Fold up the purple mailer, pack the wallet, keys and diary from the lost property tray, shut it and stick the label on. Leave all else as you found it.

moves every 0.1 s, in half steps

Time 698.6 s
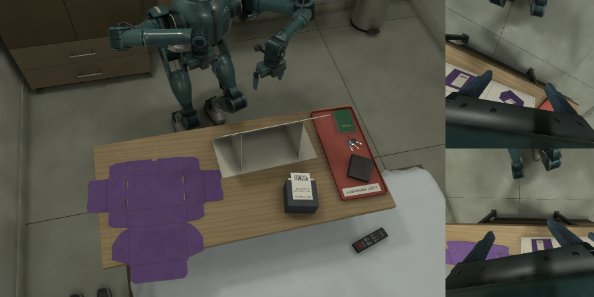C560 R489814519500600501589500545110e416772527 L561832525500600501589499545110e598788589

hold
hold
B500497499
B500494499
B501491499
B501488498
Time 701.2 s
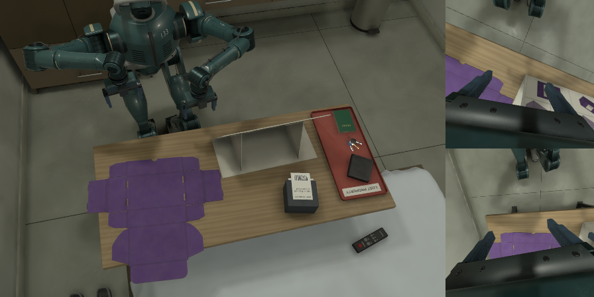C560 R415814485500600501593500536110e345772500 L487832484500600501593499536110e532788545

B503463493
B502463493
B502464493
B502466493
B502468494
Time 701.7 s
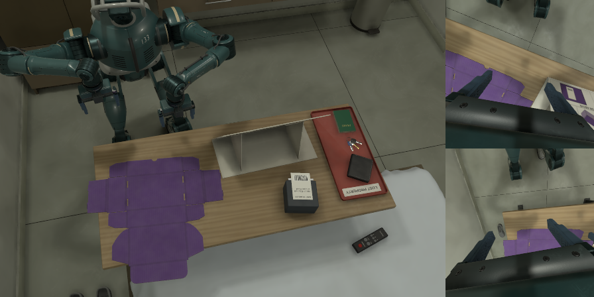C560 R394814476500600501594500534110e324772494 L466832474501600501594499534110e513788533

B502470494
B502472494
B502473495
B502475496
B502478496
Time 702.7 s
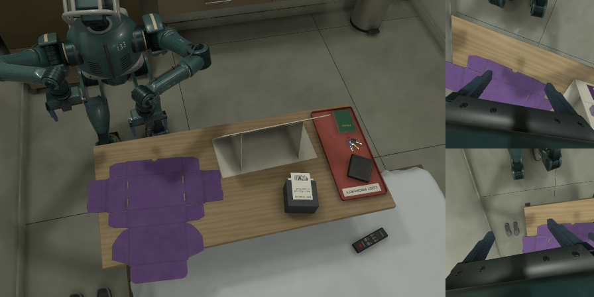C560 R370814468500600501595500531110e299772487 L441832463501600501595499531110e489788520

B500494499
B500497499
hold
hold
hold
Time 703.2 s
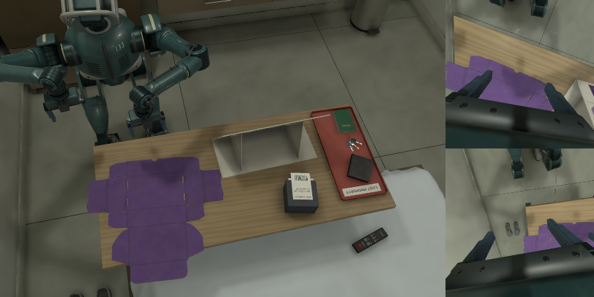C560 R368814467500600501595500531110e297772486 L440832462500600501595499531110e487788519

hold
hold
R500494500e500494500 L500494500e500494500
R500482500e500482500 L500482500e500482500
R500470500e500470500 L500470500e500470500
R500460500e500462500 L500460500e500462500
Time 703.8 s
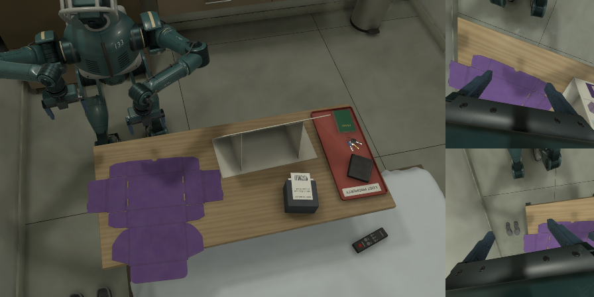C560 R368809467500600501595500531110e297768486 L440827462500600501595499531110e487784519

R500450500e501456502 L500450500e497456500
R500450500e501456502 L500450500e497456500
R500458500e500460500 L498458501e500458500
R500462500e500460500 L500462500e500460500
R500462500e500460500 L500460500e500460500
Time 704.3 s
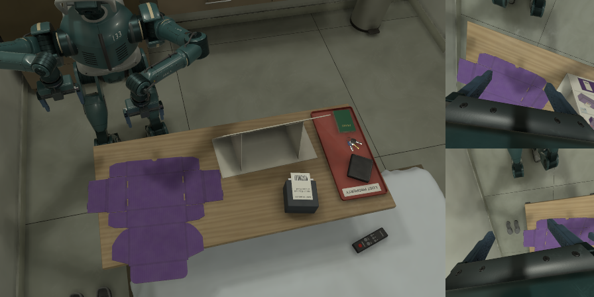C560 R368797467500600501595500531110e297756487 L440814462501600501595499531110e487772519

R500460500e500460500 L500460500e500460500
R500460500e500460500 L500460500e500460500
R500462500e500462500 L500462500e500460500
R500462500e500462500 L500462500e500462500
R500462500e500462500 L500462500e500462500
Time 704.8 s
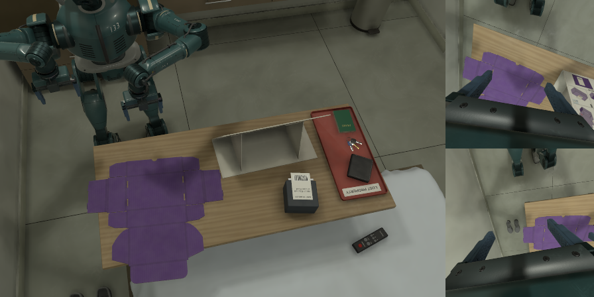C560 R368786467500600501595500531110e297745487 L440803462500600501595499531110e487761519

R500462500e500462500 L500462500e500462500
R500462500e500462500 L500462500e500462500
R500466500e499464498 L500466500e502464499
R500476500e498466497 L500476500e503468500
R500490500 L500490500
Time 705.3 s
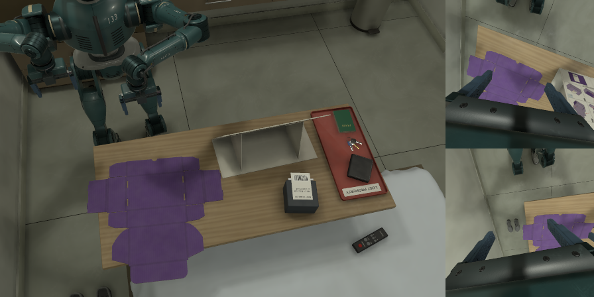C560 R368777467500600501595500531110e297735486 L440795462500600500595499531110e487751519

hold
hold
hold
hold
hold
R502500499
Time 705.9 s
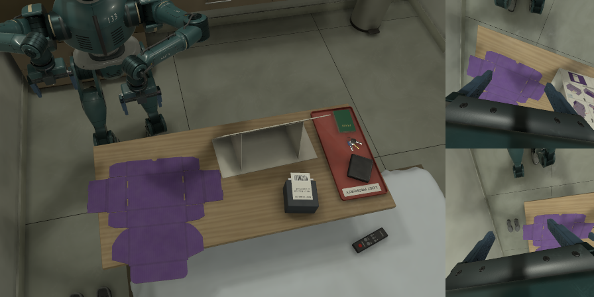C560 R368777467500600501595500531110e297735486 L440795462500600501595499531110e487751519

R506502498500500497500
R510506497
R516510495501500494500
R522512493503498490500e505500496
R527516489502498489500e505500496
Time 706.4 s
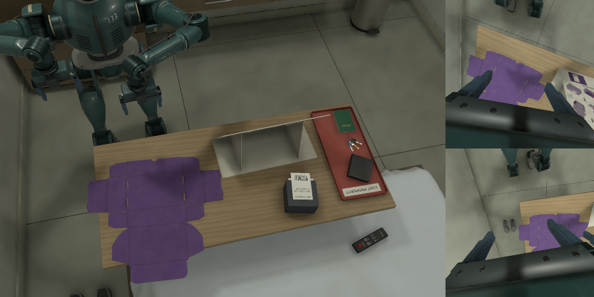C560 R373780466505600502595494532110e298735485 L440795462500600501595499531110e487751519

R532518489502498486500e507504492
R537522486503500485500e508506491
R543524484502500483500e510506490
R549526482501498479500e510508487
R553528480500500477500e512508486
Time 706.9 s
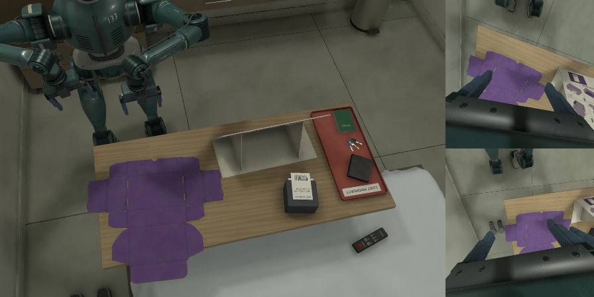C560 R385786462522597504592478532110e301737482 L440795462500600500595499531110e487750519

R556530478500500477500e513510485
R558530474501500474500e515512486
R561532471499502473500e513514485
R561532468498504471500e515516483
R562532465497504470500e517516482
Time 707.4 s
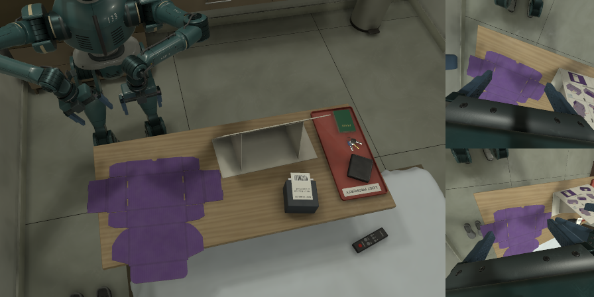C560 R401795454545589504584456530110e306740478 L440795462500600500595499531110e487751519

R561534461494506469500e517518482
R561534458493508468500e519520483
R560534457493508468500e519522483
R558530454492510466500e521524481
R555528453493516465500e520528480
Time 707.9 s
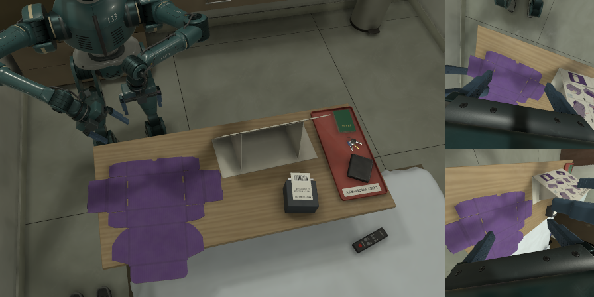C560 R418805442570571494570434527110e312746473 L440795462500600500595499531110e487751519

R553524454496520462500e520532480
R553516457501524459500e521532481
R554506459510532454500e525536481
R552494460521540449500
R548482461538546441500
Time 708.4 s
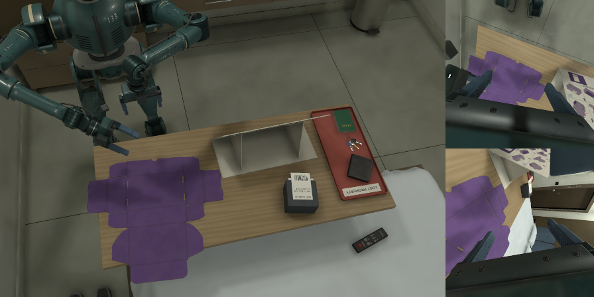C560 R433807431589538475540408500110e318755467 L440795462501600500595499531110e487750519

R542472460558552431500e519556483
R529468455577558419500e516560485
R512468450587558413500e517566487
R494476446592556412500e511562492
R478490444593554411500e511562494
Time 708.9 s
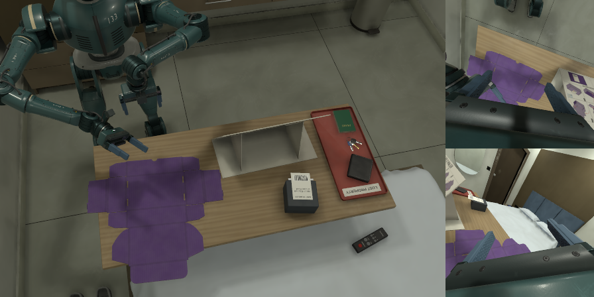C560 R437799417581504441454442433110e323772464 L440795462500600501595499531110e487751519

R464508447590552411500e510560497
R454522450586552412500e510558500
R446538453583554414500e511554502
R441552459580556417500e511554504
R440564468574558419500e512552506
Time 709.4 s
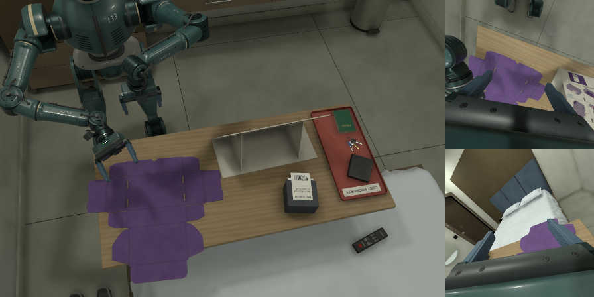C560 R424809404545514412420550467110e326788464 L440795462500600501595499531110e487750519

R443572475569560422500e515542506
R451576485564560429500e524532505
R458576494559562432500e528526504
R470574500554562436500e531522504
R484566505551562441500e541516504
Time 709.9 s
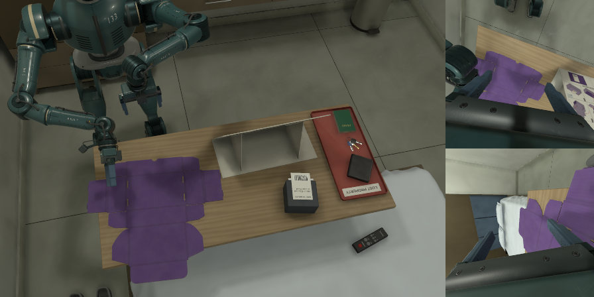C560 R412830402511550414474585546110e332797465 L440795462500600501595499531110e487751519

R496558511547560446500e547504502
R508548514542558450500e548494501
R518538514536558452500e551486501
R525528516534558456500e555482503
R529520521532556460500e555484506
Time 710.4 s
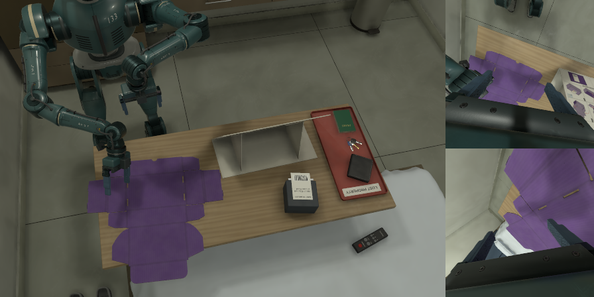C560 R416841406498578437544557569110e346795466 L440795462501600501595499531110e487750519

R531516524529554463500e550484507
R531510527526552468500e546482508
R532508529525550471500e544484509
R532504529523546475500e543486510
R529500528520544477500e534484509
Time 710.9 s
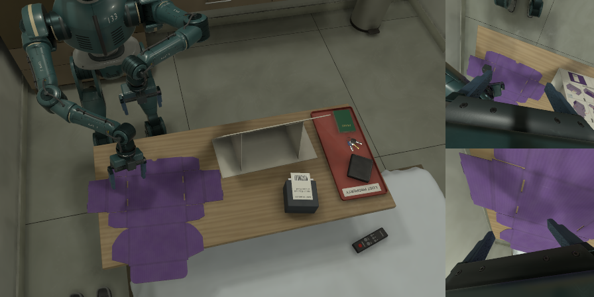C560 R425844413497592460585523547110e359791469 L440795462500600501595499531110e487751519

R526500528520540480500e532486509
R524498525518536484500e528490511
R523498523515532486500e524490509
R521498521513528487500e520490507
R519496518512522489500e516492505
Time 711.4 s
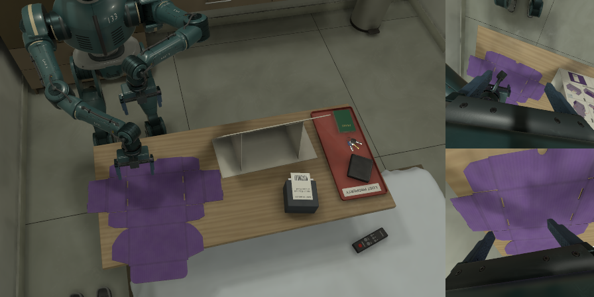C560 R431843420500597476598504520110e366788471 L440795462500600501595499531110e487751519

R515496513510518493500
R510498510506514495500
R508500507505508496500
R502500503
hold
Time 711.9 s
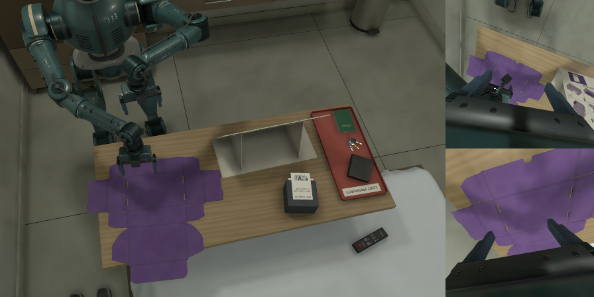C560 R433843422502598480599500511110e369787473 L440795462500600501595499531110e487751519

R500500500500500500500
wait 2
L498532511486526491460
L497562522472552483460
L498572527468562481460
L498572527467562480460
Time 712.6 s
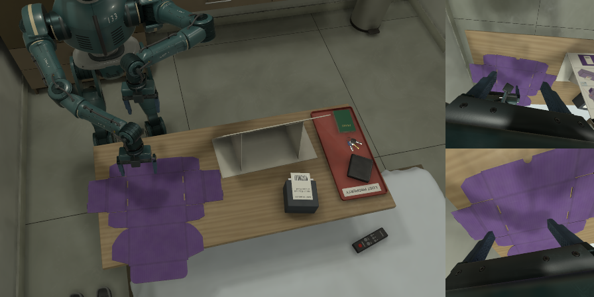C560 R433843422502598480599500511110e369787473 L439806466508598483600492500088e493754523

L496574528467562480462e537524529
L495572526468562481500
L497572525468562481500
L498572527467560480500
L498572527467560480500
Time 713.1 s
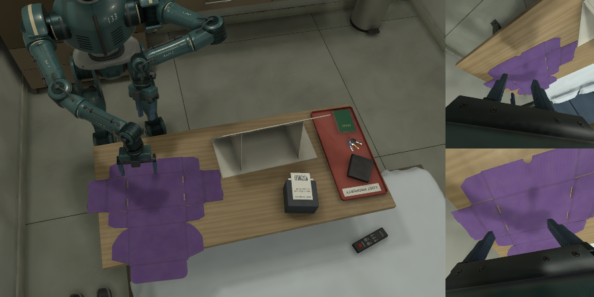C560 R433843422502598480599500511110e369787473 L438826474504586449580466450050e503764531

L497572525468562481500
L497574525468562481500e536558548
L498572527465562481500e534556555
L497570525465562481500
L497566525468558481500
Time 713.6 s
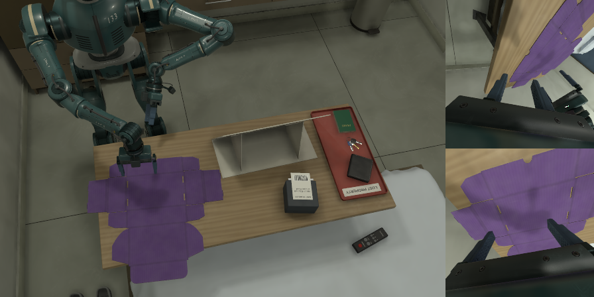C560 R433843422502598480599500511110e369787473 L436846482480567429534436431050e512780545

L499542516480536487500
L501514504
hold
hold
hold
hold
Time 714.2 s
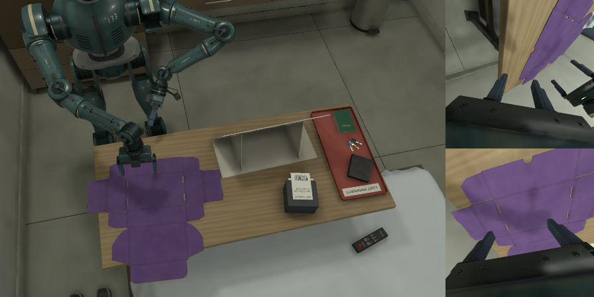C560 R433843422502598480599500511110e369787473 L436851484472562427519429432050e514784550

hold
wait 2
R504514499498500494460 L494508502490504497490
R509528496496500488460 L486518505482506496500
R510534493495502486460 L482524506479506496500
R511534494493502485460 L480522507476506495500
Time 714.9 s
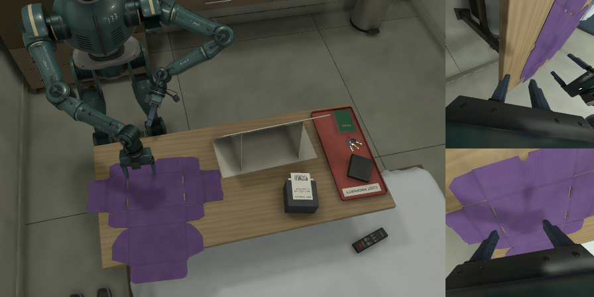C560 R435848421509597478599493510088e366791472 L434854485471555422515422440040e513791550

R512534496493500485460 L482522509476508495500
R512532496495500486460 L480522507478508497500
R511534494495500486460 L482522506478506497500
R511534494495500486460e483518498 L483522508479506496500e485536497
R512534496495500486460 L482522509478508494500e485534494
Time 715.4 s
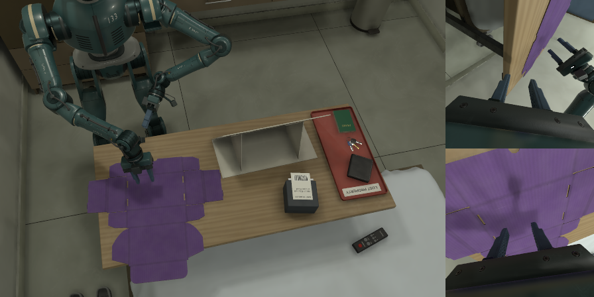C560 R438857420522594473598481511043e361797471 L429861487467538414508410457040e510803550

R511532494493500485460 L482522506476508495500
R509532496493500485466 L482522506478506497500
R509530496495502486500 L482520506480506497500
R508528497498502491500 L489512506488504497500
R503526498499500496500
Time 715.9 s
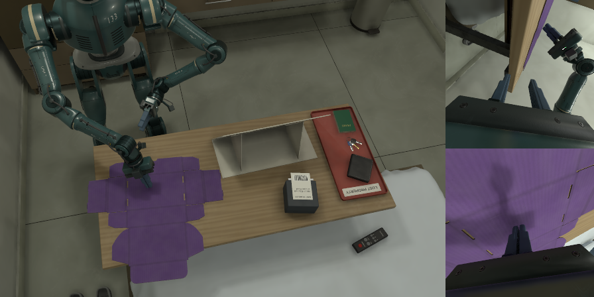C560 R441865419532589469595469511000e358804472 L424866489463523410503403474040e506812550

R500524500
R500520500
R500516500
hold
L500502497
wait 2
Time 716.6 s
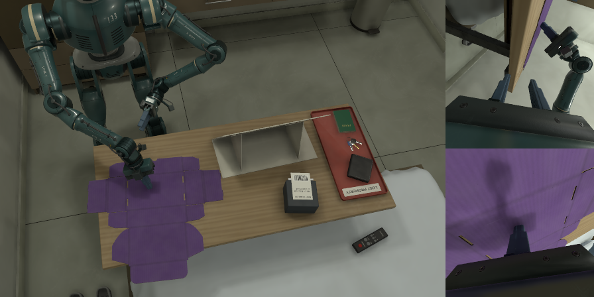C560 R441868419534589468594468511000e359805473 L424866489464523410503403475040e506812550

hold
hold
L502502499
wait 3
R493512508 L497508500489498498490
R486510518 L494514499476494498500
R474510532 L493512500472494496500
R466510544 L492510499472496496492
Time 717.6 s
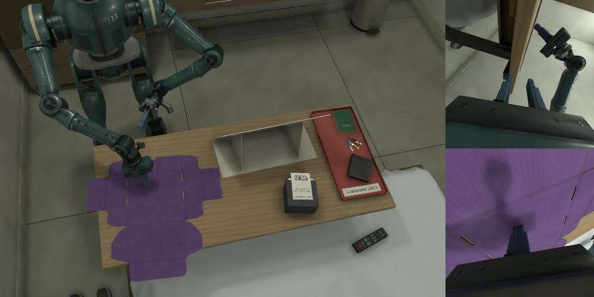C560 R439868422534588467594468512000e353806471 L423868489467510406501401488030e502819550

R464512548e440504491 L492510496479496499500
R464512548 L494508492487496500500
R464512548 L496504488494498499500
R464512548 L495500486
R462512549 L498500491
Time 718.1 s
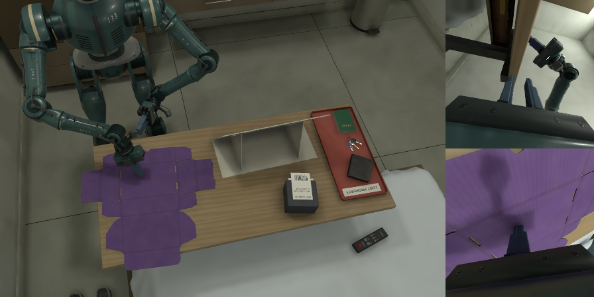C560 R430867434534588467594468512000e339807469 L422870486469500405500400500022e497824548

R462512549
R462512549
R463512551
R463512551e462504504
R464512548501500502500e462502504
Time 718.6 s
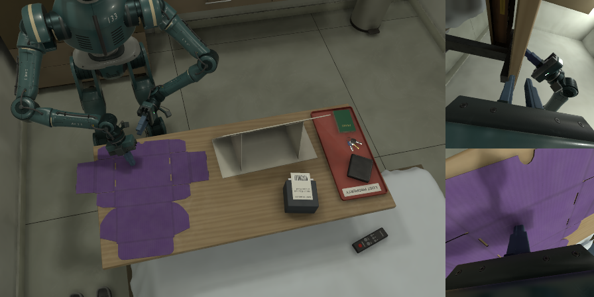C560 R420868446534588467594468512000e328809470 L422870486469500405500400500022e497824548

R464512548 Le498498491
R462512549
R462512549
R462512549
R463512551
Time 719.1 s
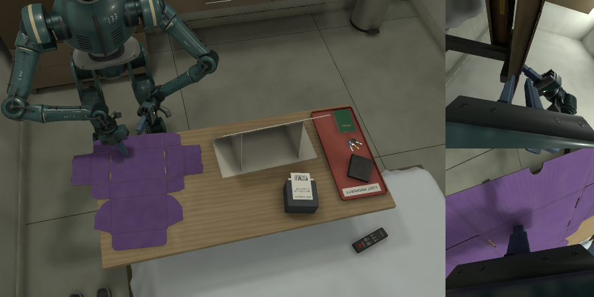C560 R411867458534588467594468512000e318810471 L422870486469500405500400500022e497823547

R462512549
R464512548e472502509
R465512547
R476512531
R488512514
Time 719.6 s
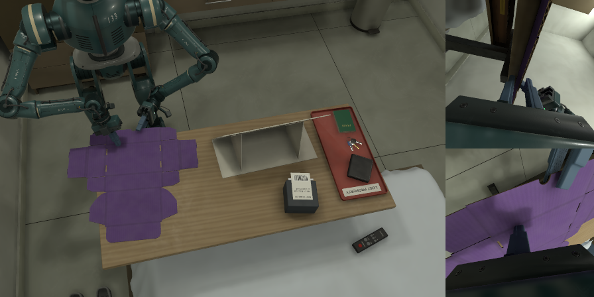C560 R404868468534588467594468512000e311811474 L422870486469500405500400500022e497823547

hold
hold
R503494490 L503500500
R511480472 L506500501
R527480437 L506500501500498500500
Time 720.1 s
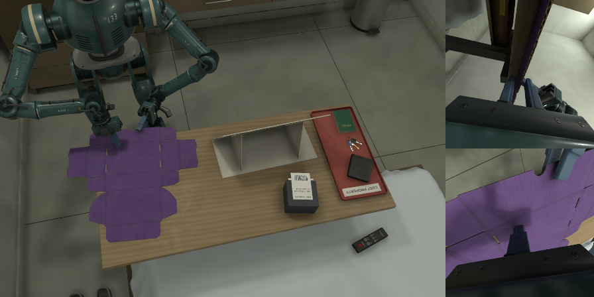C560 R405865464533589468594469512000e312810473 L422870486469500405500400500022e497823547

R539492412e537480482
R545498400e544480482
R543500404e546486485
R529510433
R515520463
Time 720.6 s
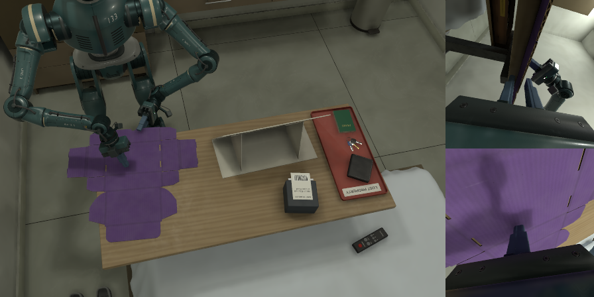C560 R415867441533589468594469511000e323806469 L423870486470500405500400500022e497823547

R502518493
R491512512
R477510530
R470510540
R477510530
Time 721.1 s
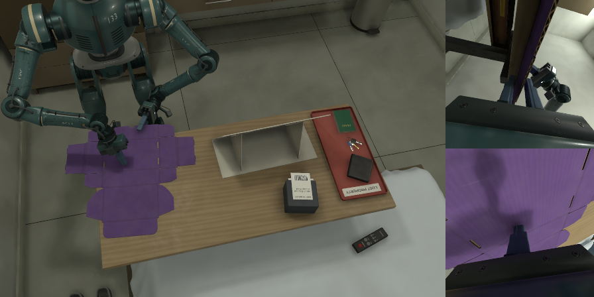C560 R412868446534588467594468512000e320808470 L423870486470500405500400500022e497823547

hold
R495508506
R496508505
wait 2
L504500489500504500494
L509500478500506500478
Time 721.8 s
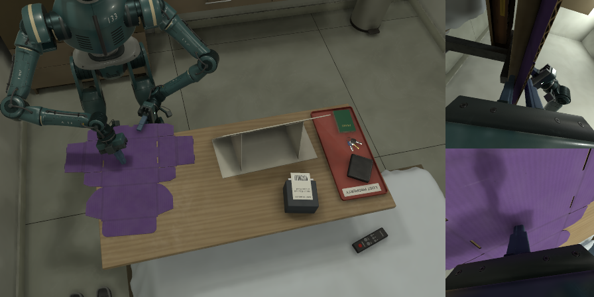C560 R412868447534588468594468512000e319808470 L423870485468500405500400500020e498823547

L507500482
hold
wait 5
L500498500
hold
hold
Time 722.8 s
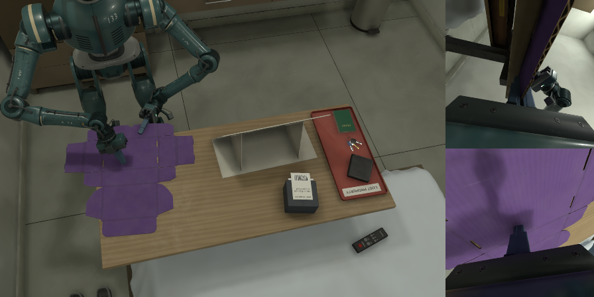C560 R412868447534588468594468512000e319808470 L424870483467500406500400499003e498821546

R488458501501500502540
R479410499501500502540e475450487 L500494500
R474388492500500500540e469440486 L498472501498504507500
R466400488503500498540e461450495 L500450503497510515500
R446426476509498483539e424466515 L495440504497512520500
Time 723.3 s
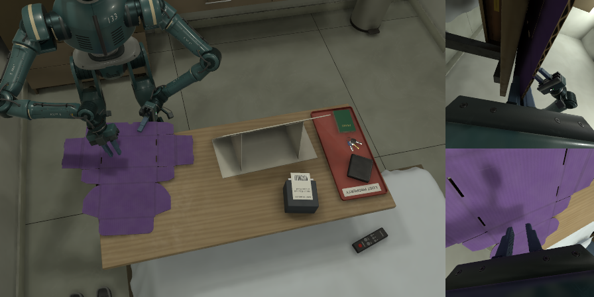C560 R406847445534589469594468511030e312798468 L424864483464497407506400501003e501818547

R426454466517498467500 L489440506497512520500
R406476459523498457500 L479444509499518518500
R399486454523498455500 L470448510503524518500
R397488450522500453500 L464450512505526516500
R396490449522500453500 L465454514504526515500e510468487
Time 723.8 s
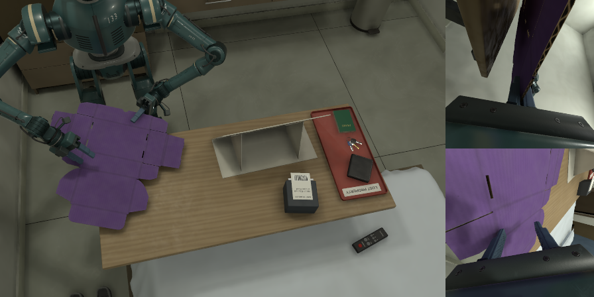C560 R381839433566573485575433503060e282796484 L417848486448492415523403495003e506810547

R394490450524500452500 L480472507502516509500
R397488450522498450500 L496490501
R398488452521498451500 L500498500
R402490454520498454500
R416498459520498460500
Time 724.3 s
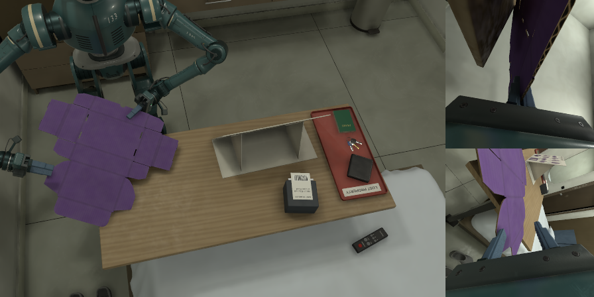C560 R351836418592539497538409485060e278802490 L414845487442491419526404492003e506807546

R435508467516498468500e549544475
R465528484508498481500e545544480
R493542498 L500500500498500501500
R504528502
R504510502
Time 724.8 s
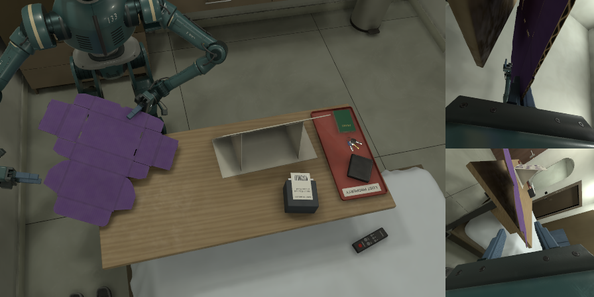C560 R341842414597524500524405479060e287810486 L415845487442490419526404492003e506807546

hold
hold
hold
hold
R523506500500502497460
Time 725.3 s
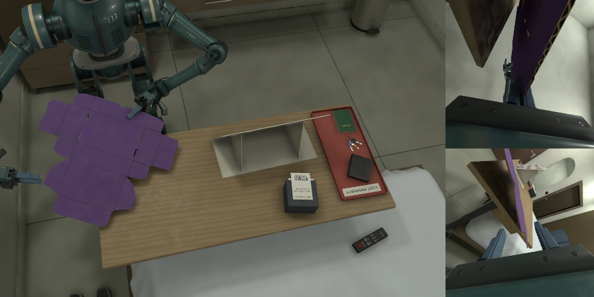C560 R342842414597524500524405479060e287811486 L414845487442491419526404492003e506807546

R543510500502504496460e511524504
R546510500502502496462
R537510499
R534510499
R533508500
